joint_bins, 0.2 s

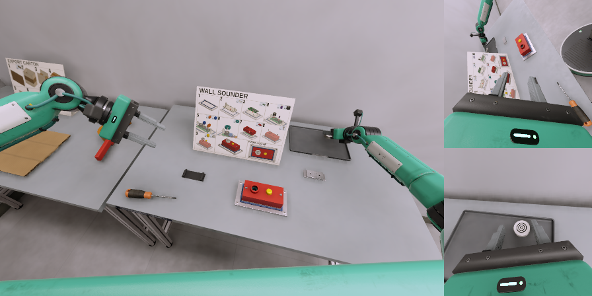R joints 42 53 -48 59 -109 27 -7, 771 -588 48, 77 1 -64, 2 -100 1, 58. L joints 78 65 -74 118 -59 58 -105, 498 166 325, 1 -77 -64, -51 55 -66, 46. Torso joints 741. Base. Head -2 49. Camera 133 -4 680, 66 -3 -75, -4 -100 0

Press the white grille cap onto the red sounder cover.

130 120 130 111 144 126 105 129 128 128 128 128 128 128 128 106 128 128 128 128 128 128
